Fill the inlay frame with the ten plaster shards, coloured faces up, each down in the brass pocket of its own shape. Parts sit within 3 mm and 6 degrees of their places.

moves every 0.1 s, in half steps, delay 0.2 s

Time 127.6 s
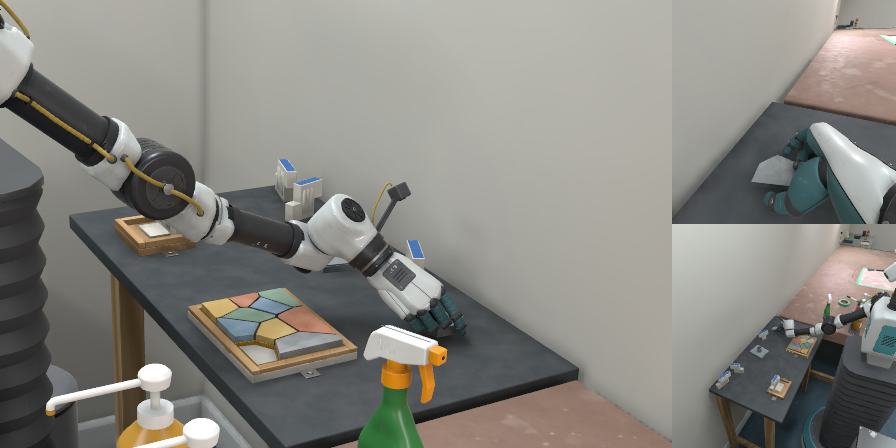C521 R547686631551579535556500417038t515510625i515583625m507543574r490540566l479539559e440624604

hold
Rt500503500i500495500
Rt500503500i500495500
Rt500503500i500495500
Rt500504500i500495500
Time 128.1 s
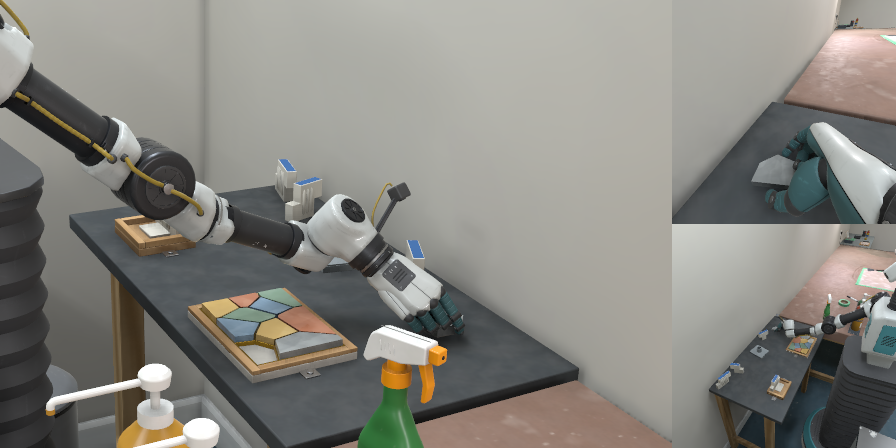C521 R547686631551579535556500417032t515514625i515577625m507543574r490540566l479539559e440624604

Rt500504500i500495500
Rt500505500i500495500
Rt500505500i500495500
Rt500504499i500496499
Rt500508498i501493498m500500497r500500497l500500498
Rl501500497
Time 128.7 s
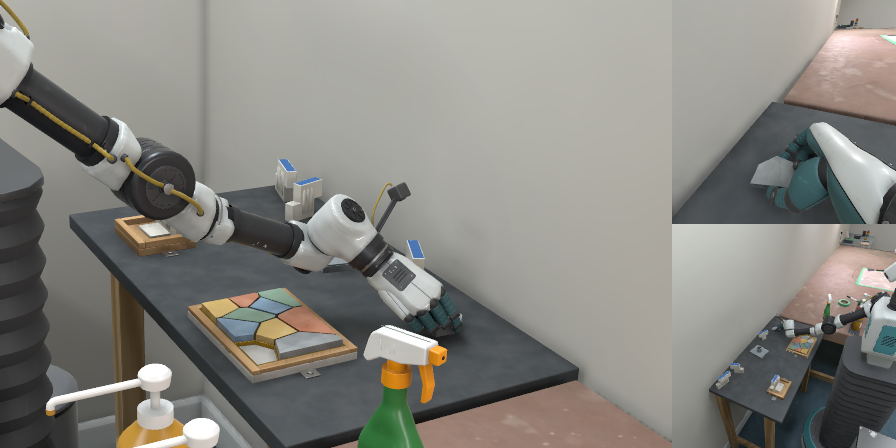C521 R547686631551579535556500417024t515518625i515571626m507543574r490540566l479539559e440624604

R498494500t501509499i501492499m500500497r500500497
R498486500m500500497r500500497l501501498
R498478500m500500497r500500497l500500498
R496466502
R496460502i501491498m500500497r500501497l500500498
R496458500
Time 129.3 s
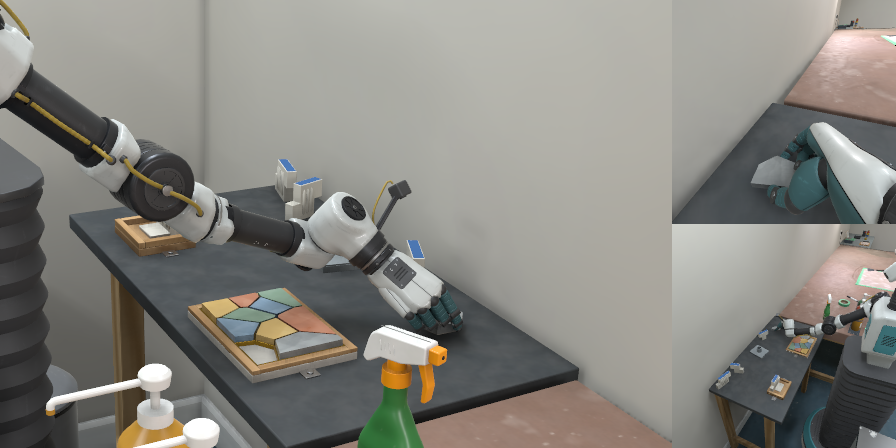C521 R547684631551579535556500417023t515519625i515571626m507543569r490540561l479540555e438625603

R496466500
R496478500m500501498r499501499l500501499
hold
hold
hold
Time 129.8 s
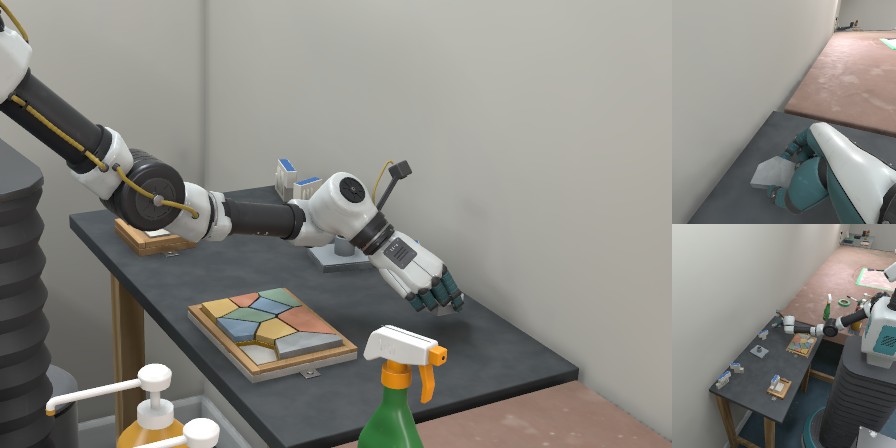C521 R547677631551579535556500417024t515519625i515570625m507544565r490542558l479540553e436627602

R490486495502494496500
R479478489504488494500
R461478478509480489500
R450480473513474485500
R434486464515466483500
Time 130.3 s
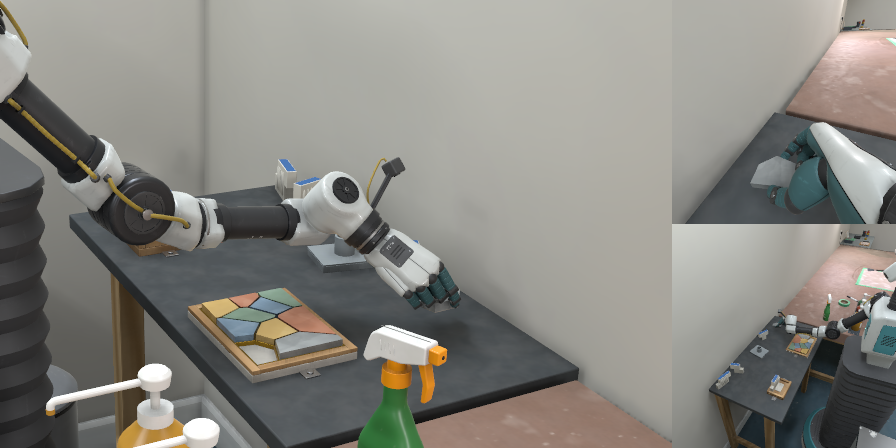C521 R543675630551576541562500422024t515519625i515570625m507545565r490542558l478541553e430635597

R421490457519456481500
R409496450521450483500
R401496446521444487500
R399494446515440491500
R399494448506440496500
